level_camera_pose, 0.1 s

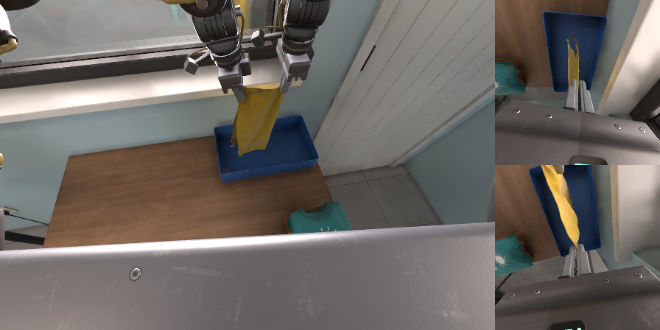R 102 385 456, -4 100 8, -17 -9 98, 2. L -21 392 434, 18 98 12, -3 -12 99, 2. Base. Camera 725, 0 88 48, 100 0 0
R525596364496600508483491598002 L495598358518598512497488599002 B500500500

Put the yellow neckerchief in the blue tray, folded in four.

R525596364496600508483491598000 L495599358520597513497488599000
